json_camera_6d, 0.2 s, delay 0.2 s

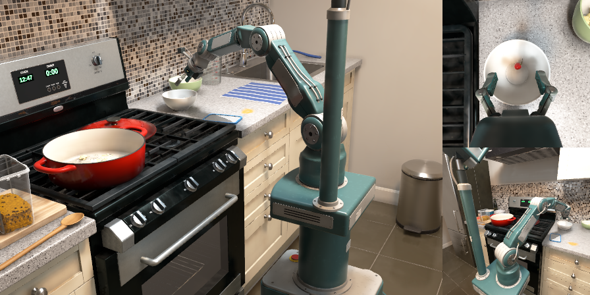R -166 -272 2104, -57 56 61, 53 -32 79, 60. Base. Camera 636, -3 -93 -36
{"arm": {"position": [-0.166, -0.272, 2.104], "rotation": [-0.631, -0.767, 0.115, 0.531, -0.319, 0.785], "gripper": 0.060}, "base": [0.000, 0.000, 0.000]}

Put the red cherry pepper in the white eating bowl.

{"arm": {"position": [-0.148, -0.307, 2.080], "rotation": [-0.516, -0.857, 0.008, 0.537, -0.316, 0.782], "gripper": 0.060}, "base": [0.000, 0.000, 0.000]}
